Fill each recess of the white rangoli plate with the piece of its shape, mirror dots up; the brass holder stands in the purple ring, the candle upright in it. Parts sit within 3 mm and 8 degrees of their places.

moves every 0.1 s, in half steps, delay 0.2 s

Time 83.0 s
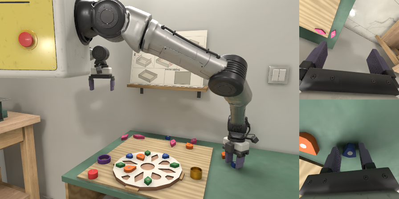C511 R592610452500600500548500412044e558510400 L437536501500600500400500505094e356499494

hold
R500500500500500500462
hold
R500496500
R500478500
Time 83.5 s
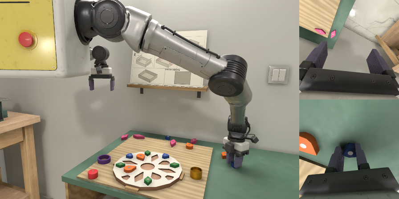C511 R592610452500600500548500412029e558510400 L437536501500600500400500505094e356499494

R498460498
R475454492502494500500
R446460483500488502500
R417468473500486502500
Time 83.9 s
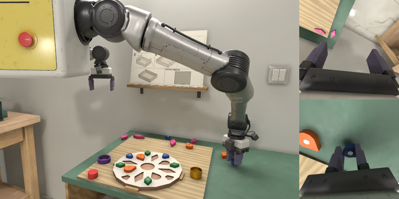C511 R592605452501600500548500412029e560506399 L437536501500600500400500505094e356499494

R401472469500484502500
R393476465498482502500
R393482465498482502500
R393486465500482502500
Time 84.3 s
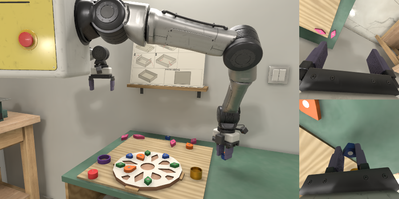C511 R577598447501600501557500418029e565488397 L437536501500600500400500505094e356499494

R393490465500482502500
R393492465500482500500
R391494466500482500500
R391496466500482500500
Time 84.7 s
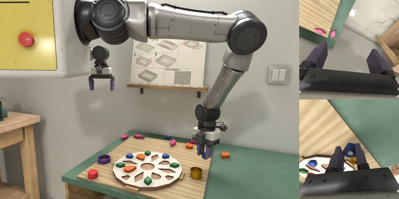C511 R554594440500600501567500426029e566479399 L437536501500600500400500505094e356499494

R393498465498484502500
R393500465498484502500
R393502467500482500500
R393504467500482500500
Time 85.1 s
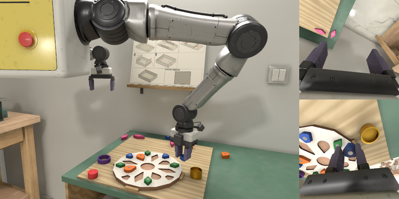C511 R530593433500600500576500435029e566483397 L437536501500600500400500505094e356499494

R393506465500482500500e474590460
R395508465500482500500e466598457
R395512465500482500500
R401516469500484502500
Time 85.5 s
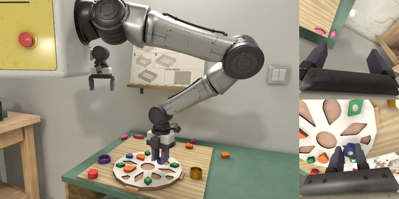C511 R507594426500600500584500446029e562499390 L437536501500600500400500505094e356499494

R409516472500486502500
R426518476500488500500
R442520481500490500500
R467520489500494500500
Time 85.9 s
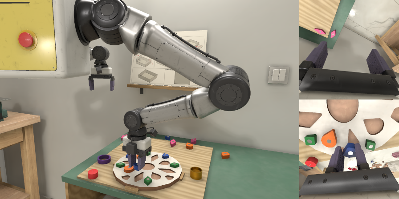C511 R486597419500600500590500456029e552519382 L437536501500600500400500505094e356499494

R488518497
R498512500
R500504500
hold
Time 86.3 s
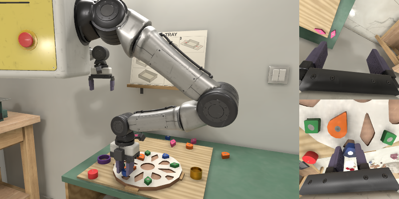C511 R478601417500600500592500461029e546528380 L437536501500600500400500505094e356499494

hold
R500502500500498500500
R500506500500496500500
R500510500
R500510500
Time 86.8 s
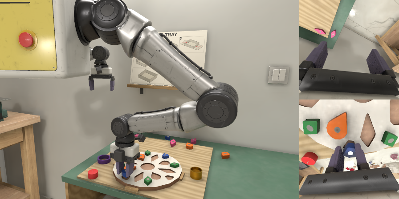C511 R478602417500600500592500461029e546528380 L437536501500600500400500505094e356499494

R500508500
R500508500
R500508500
R500508500
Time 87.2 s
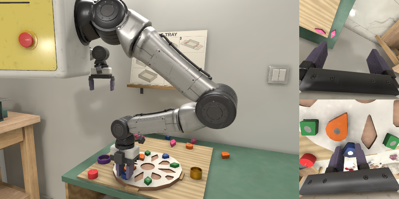C511 R478604417500600500593500462029e545529380 L437536501500600500400500505094e356499494

R500506500
hold
hold
R500502500500500500510
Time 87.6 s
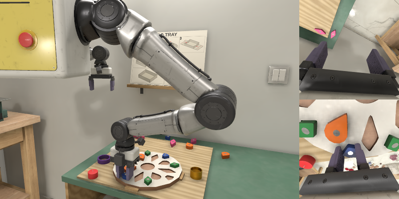C511 R478605417500600500593500462029e545530380 L437536501500600500400500505094e356499494

R500502500500500500506
hold
hold
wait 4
R500488500
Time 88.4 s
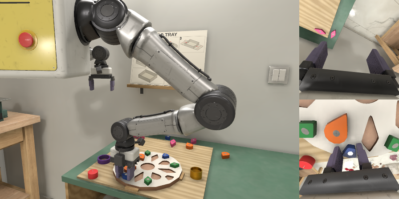C511 R478606417500600500593500462035e545530380 L437536501500600500400500505094e356499494

R500470500
R505462512500506500500
R513466535500516500500
R523474558500526500505
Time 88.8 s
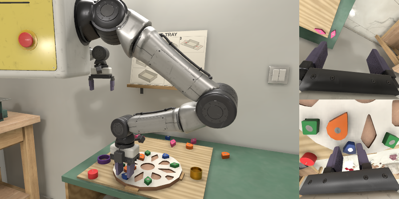C511 R478601417500600500593500462035e546529380 L437536501500600500400500505094e356499494

R531478574500534500500e506496522
R535482581500538500500e502500522
R535486583500538500500
R534490585500538500500
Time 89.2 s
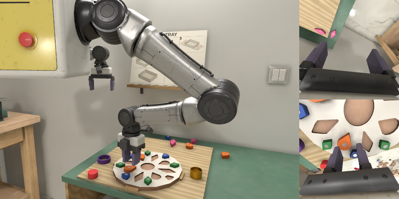C511 R483596430500600500583500444037e548527384 L437536501500600500400500505094e356499494

R534492585500538500500
R535494583500538500500
R535494583500538500500
R536496585500538500500e481526530
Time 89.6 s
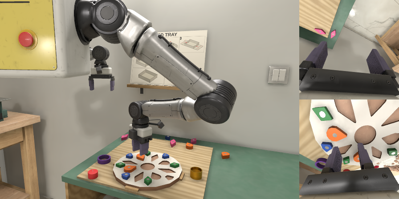C511 R491594448500600500563500423040e547528391 L437536501500600500400500505094e356499494

R536498585500538498500
R533500583500538498500
R536500585502538500500
R535500583502538500500
